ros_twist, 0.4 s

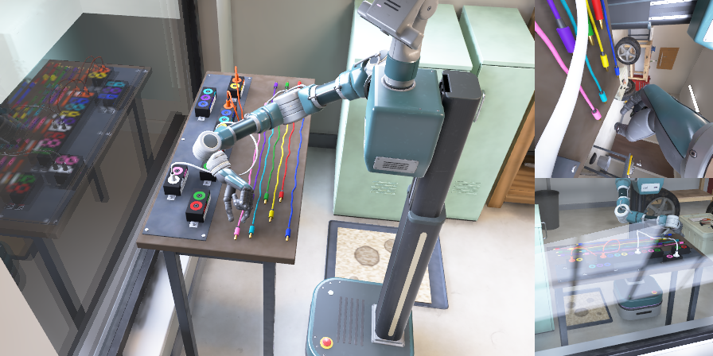R 432 136 67, -4 75 -66, -100 -4 2, 8, tips 15 30 125, 15 64 125, 7 43 74, -10 40 66, -21 39 60. Base. Camera 196 1061 1120, 12 -72 -69, -99 -16 0

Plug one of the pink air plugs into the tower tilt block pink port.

twist: {linear: {x: 0.001, y: 0.001, z: -0.027}, angular: {x: 0.00, y: 0.00, z: 0.00}}
gripper: {position: 0.008}
thumb: {thumb_x: 0.000, thumb_y: 0.000, thumb_z: 0.000}
index: {index_x: 0.000, index_y: 0.000, index_z: 0.000}
middle: {middle_x: 0.000, middle_y: 0.000, middle_z: 0.000}
ring: {ring_x: 0.000, ring_y: 0.000, ring_z: 0.000}
little: {little_x: 0.000, little_y: 0.000, little_z: 0.000}
cmd_vel: {linear: {x: 0.000, y: 0.000}, angular: {z: 0.000}}
